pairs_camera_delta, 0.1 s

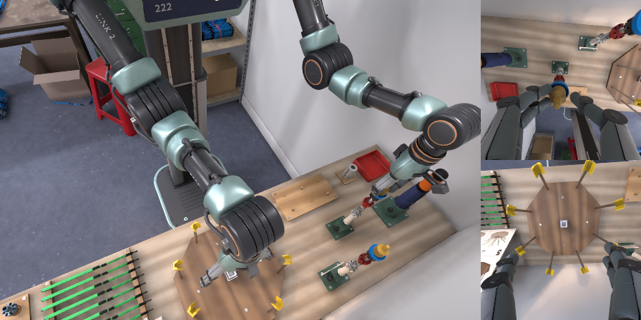R -6 225 569, -9 56 82, 89 -32 32, 126, tips 0 -75 146, 12 74 147, -12 74 147. L 359 70 672, -9 55 83, -88 34 -33, 27, tips 0 23 145, 12 -22 147, -12 -22 147. Base. Camera 1633, 9 -56 -82

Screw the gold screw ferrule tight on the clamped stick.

R: position x=+0 y=+0 z=+0 rotation rx=+0.0 ry=+0.0 rz=+0.0 | L: position x=+1 y=+0 z=+0 rotation rx=+2.3 ry=-15.7 rz=-23.1 grip=-1 thumb thumb_x=+0 thumb_y=-1 thumb_z=+0 index index_x=+0 index_y=+1 index_z=+0 middle middle_x=+0 middle_y=+0 middle_z=+0 | base forward=+0 left=+0 turn_left=+0.0
